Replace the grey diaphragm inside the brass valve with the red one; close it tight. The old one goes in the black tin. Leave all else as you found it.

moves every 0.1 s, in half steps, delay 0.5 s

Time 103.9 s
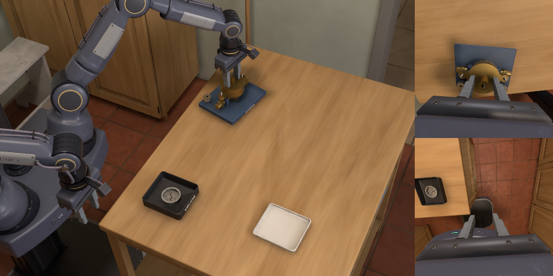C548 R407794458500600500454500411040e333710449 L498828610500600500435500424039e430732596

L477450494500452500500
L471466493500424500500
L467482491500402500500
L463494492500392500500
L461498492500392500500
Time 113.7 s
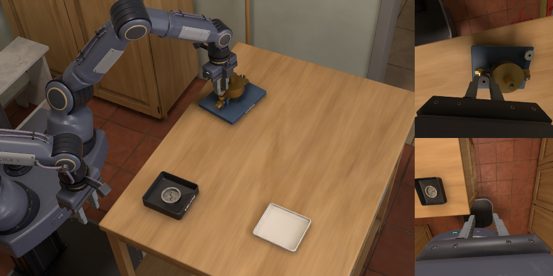C548 R407794458500600500454500411040e332710449 L489828600500600500577500564024e432726566

L496498500500614500500
L496498500500612500500
L496498500500614500500
L496498500500614500500
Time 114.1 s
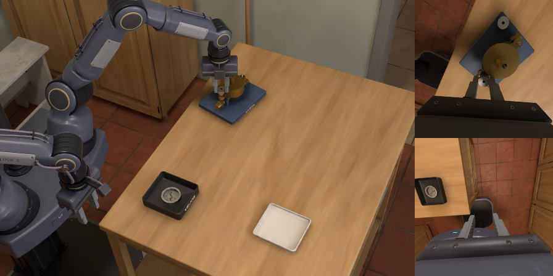C548 R407794458500600500454500411040e332710449 L489828600500600500599500485024e430725573

L496498500500612500500
L496498500500612500500
L496498500500612500500
L498498500500614500500
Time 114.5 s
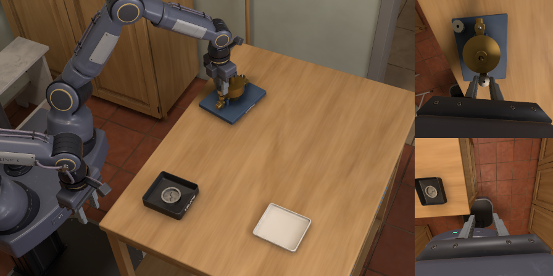C548 R407794458500600500454500411040e332710449 L489828600500600500556500417024e427724580

L498498500500614500500
L498498500500612500500
L498498500500610498500
L498498500500612498500
